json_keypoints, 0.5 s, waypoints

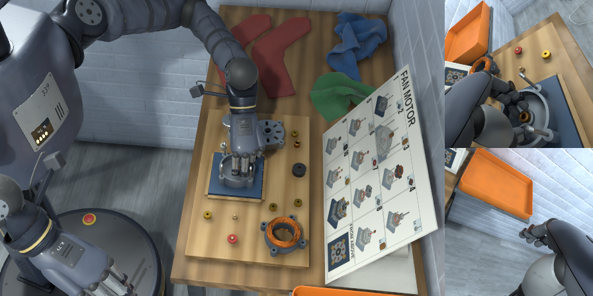R 404 -271 277, 0 0 -100, 100 0 0, 96, tips 15 -12 123, 21 106 124, 4 106 125, -13 107 122, -28 104 102. L 467 187 58, -1 -2 -100, -48 87 -2, 16, tips 15 -31 123, 24 -64 125, 6 -61 125, -10 -43 56, -22 -42 51. Camera 721 -523 1049, -24 58 -78, 92 38 0
{"right": {"points": [404.1, -270.9, 397.2, 346.0, -270.8, 277.2, 462.0, -270.9, 277.1], "thumb": [14.9, -12.0, 123.1], "index": [21.1, 105.6, 124.2], "middle": [3.9, 106.3, 125.3], "ring": [-12.5, 106.7, 121.6], "little": [-28.1, 104.3, 102.2]}, "left": {"points": [467.3, 189.2, 178.4, 457.8, 202.5, 58.1, 475.3, 170.9, 58.7], "thumb": [15.1, -31.3, 123.4], "index": [24.3, -63.7, 125.0], "middle": [6.4, -61.1, 124.5], "ring": [-10.0, -43.4, 55.5], "little": [-21.8, -41.8, 50.9]}}

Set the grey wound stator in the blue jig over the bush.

{"right": {"points": [404.3, -271.0, 397.1, 346.2, -270.9, 277.2, 462.2, -271.0, 277.1]}, "left": {"points": [467.6, 188.8, 192.8, 457.9, 202.4, 72.6, 475.9, 170.0, 73.1], "thumb": [15.1, -31.3, 124.4], "index": [24.2, -63.0, 125.4], "middle": [6.4, -63.1, 125.5], "ring": [-10.0, -39.3, 59.5], "little": [-20.8, -38.8, 53.9]}}
